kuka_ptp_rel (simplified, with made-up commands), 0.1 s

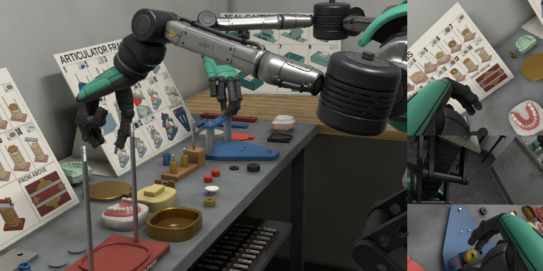R joints 102 34 -92 68 128 -96 -100, 526 -141 100, 1 0 -100, -71 71 -1, 29, tips 15 24 125, 24 69 125, 6 69 125, -10 40 66, -21 39 60. L joints 85 87 -62 102 82 -66 16, 526 440 174, 0 0 -100, -100 1 0, 28, tips 15 -26 124, 23 -69 125, 6 -68 125, -10 -40 66, -21 -39 59. Torso joints 201. Base. Camera -33 1378 479, 37 -89 -27, -93 -38 -1

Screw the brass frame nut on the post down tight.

R: GRIP(23.4)
R: SET_thumb({thumb_x -0.1, thumb_y 6.0, thumb_z 0.0})
R: SET_index({index_x 0.0, index_y -3.5, index_z 0.1})
R: SET_middle({middle_x 0.0, middle_y -5.6, middle_z 0.1})
L: GRIP(28.3)
